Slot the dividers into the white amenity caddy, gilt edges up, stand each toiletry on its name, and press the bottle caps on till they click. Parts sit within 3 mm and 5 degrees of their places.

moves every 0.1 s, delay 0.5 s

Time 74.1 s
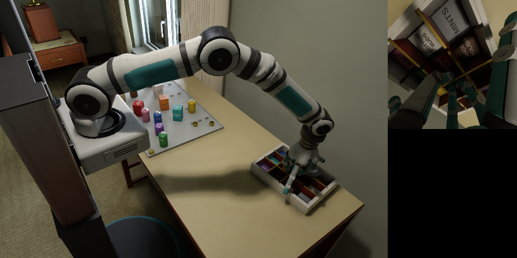C540 R593687413496600505437494578007t500493647i616462626m506512647r492512647l382462624e512565406

R473480512500505501500i498501502m502501500r499501500l504501504
R458482520501509501500m500499500r501499500
R446486526501512501500i502499498m499498500r501498500l502501502
R441488528501514500500r501498500
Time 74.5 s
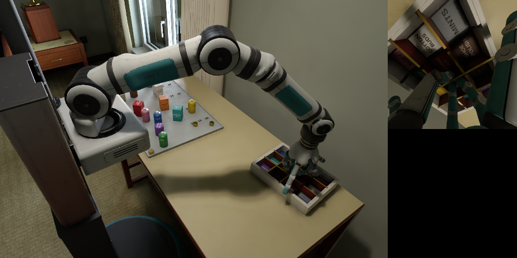C540 R593686413496600505437494578011t500491646i617462625m508514647r491513647l382462624e512564406

R441489528501516501500i502499498
R441490528501517501500i500500499
R440491528502518501500i499500500
R440491528502519501500
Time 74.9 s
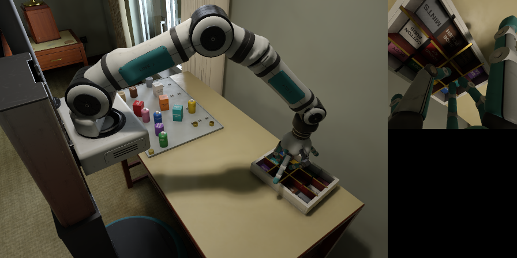C540 R583678418496600506444493582022t500482646i612464630m511517646r488516646l386463628e506551409

R441491527502520501500i501500500
R441491527502520501500
R441491527501520501500
R441491527501521501500
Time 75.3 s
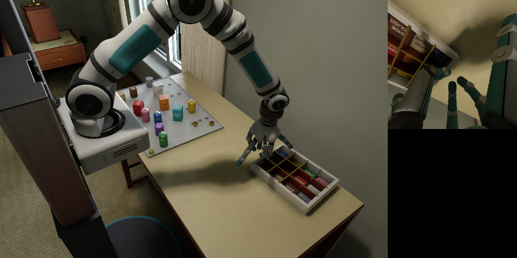C540 R554673432498600508468492594020t500482646i612464629m510515646r489515646l387463629e489531415

R441492528502521501500
R441491528502521500500
R442491527502521500500
R447492524502519500500
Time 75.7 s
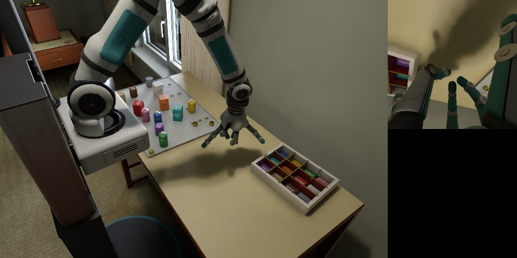C540 R532670442500599510493490599020t500482646i614463628m510515646r489515646l387463629e478522419

R452493522502517500500
R456493521502515501500
R465494518501512501500
R482496510500507501500
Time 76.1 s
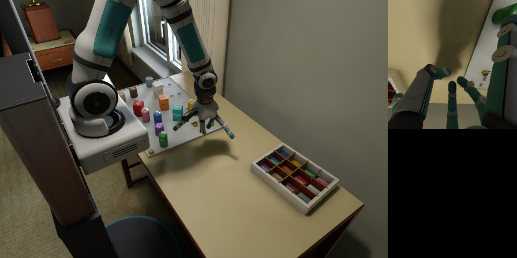C540 R506666455504599511525488596020t500482646i613464629m510515646r489515646l387463629e462514423

R495498503
hold
hold
hold
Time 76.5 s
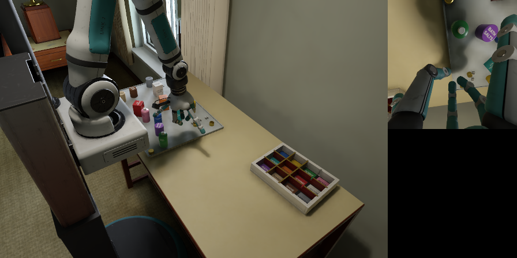C540 R482663465508599512551486585020t500482646i613464629m510515646r489515646l387463629e447510424

hold
R501499499
hold
hold
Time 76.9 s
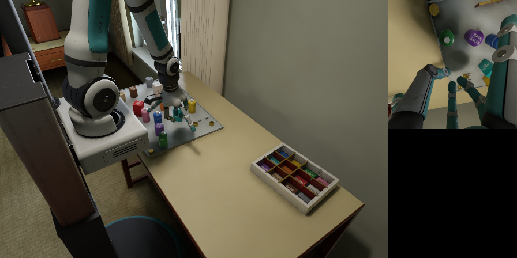C540 R480663467508599511555486582020t500482646i613464629m510515646r489515646l387463629e446510424

hold
R496499507501502500500
R491499516501504500500
R482498523500506499500
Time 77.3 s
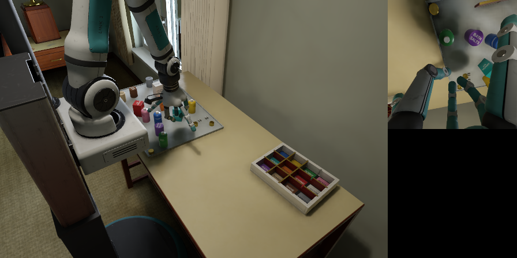C540 R480663467508599511555486583020t500482646i613464629m510515646r489515646l387463629e446510424

R473497526500508499500
R465496527501510500500
R459497526501512500500
R454497523501512500500
R451497520501512501500
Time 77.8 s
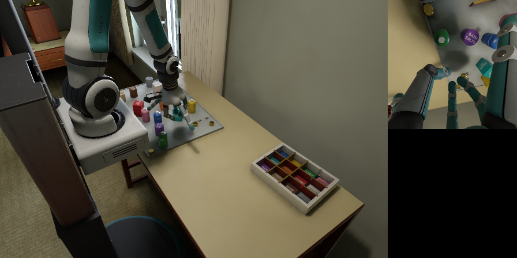C540 R478663471508599512557486581020t500482646i613464629m510515646r489515646l387463629e446510426

R451497514501511501500
R452497509501510501500
R458498505501509501500
R465498502500508501500
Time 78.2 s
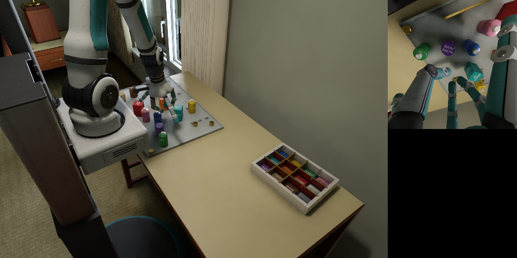C540 R464661483511599510568485572020t500482646i613464629m510515646r489515646l387463629e439510430

R474498500500506501500
R482499499500504500500
R490499499
hold
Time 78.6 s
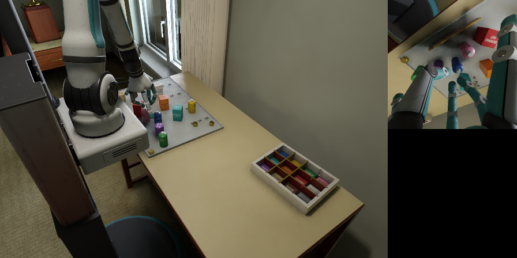C540 R443660490513599510579484560020t500482646i613464629m510515646r489515646l387463629e431510432

hold
hold
hold
R501500499
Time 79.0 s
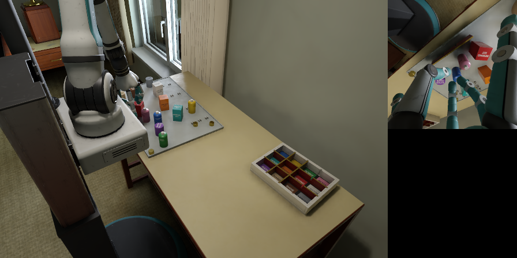C540 R431660490514599508584484552020t500482646i613464629m510515646r489515646l387463629e426510433

R501505499e500505501
R500513499e500513500
R500520499e500520500
R500523499e500523502
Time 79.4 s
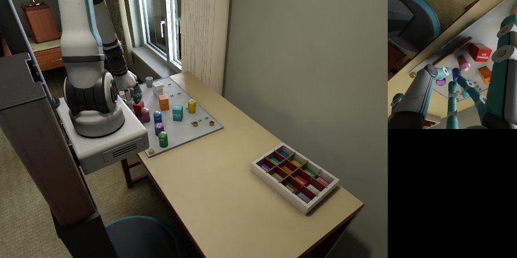C540 R430660490514599508584484552020t500482646i613464629m510515646r489515646l387463629e426510433

R500523499e500522502
R500519499e500520498
R500511499e500514496
hold
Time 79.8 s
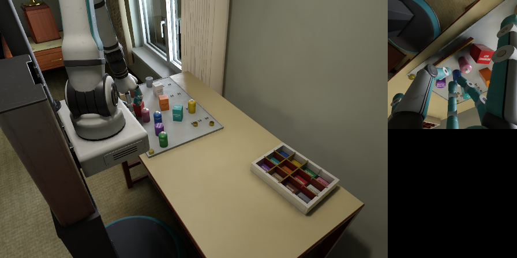C540 R430665490514599508584484552020t500482646i613464629m510515646r489515646l387463629e426516433

hold
R501500499
hold
hold
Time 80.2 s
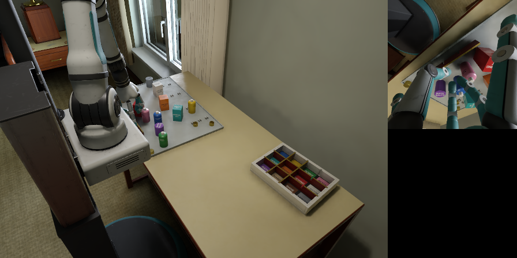C540 R430673490514599508584484552020t500482646i613464629m510515646r489515646l387463629e426523433

R499509500501501501500
R498518501
R498524501
R499525500
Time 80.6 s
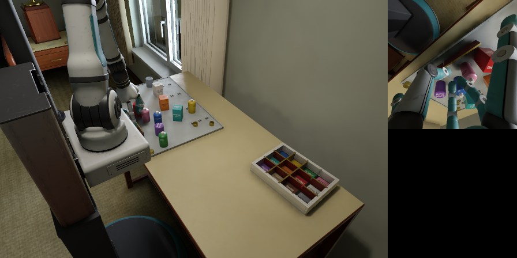C540 R430673490514599508584484552020t500482646i613464629m510515646r489515646l387463629e426524433

R500522499
R501517499
R501512499
R500507500
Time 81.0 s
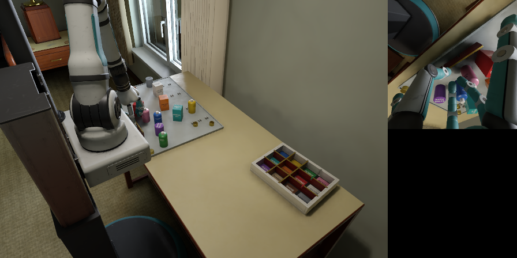C540 R429679491513599509585484551020t500482646i613464629m510515646r489515646l387463629e425526437

hold
R500500499
hold
hold
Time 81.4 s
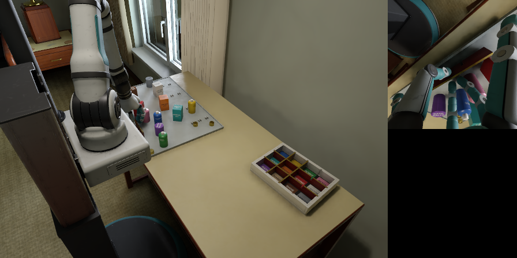C540 R429689491513599509585484551020t500482646i613464629m510515646r489515646l387463629e424532448

Rt500506500i503499497m498496500r503496500l499500499
Rt500508499m497495498r504495498
Rt500509498i503499497m496494498r504494498
Rt500511496i503499497m496494497r505494497
